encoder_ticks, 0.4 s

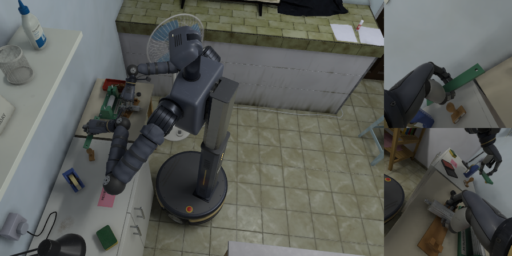R joints 38 24 -50 87 85 -74 -70, 456 -18 32, -1 18 -98, -31 93 17, 25, tips 15 27 124, 24 67 125, 6 68 124, -10 40 62, -21 39 56. L joints 21 62 -52 137 -15 -87 87, 471 291 153, 46 18 -87, -81 -33 -50, 24, tips 15 -26 125, 23 -65 126, 7 -65 126, -10 -43 57, -22 -42 52. Torso joints 726. Base. Camera -339 827 1418, 23 -52 -82, -89 -46 4
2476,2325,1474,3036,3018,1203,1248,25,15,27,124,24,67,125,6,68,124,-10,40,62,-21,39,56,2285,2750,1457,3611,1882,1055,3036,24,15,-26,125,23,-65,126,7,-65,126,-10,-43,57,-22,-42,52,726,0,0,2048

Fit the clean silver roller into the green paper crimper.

2453,2358,1524,3128,2993,1270,1403,10,18,58,112,22,50,120,6,52,119,-10,41,58,-21,40,53,2285,2750,1457,3612,1882,1055,3036,9,15,-32,123,24,-62,125,7,-63,125,-10,-42,59,-21,-40,54,727,0,0,2048
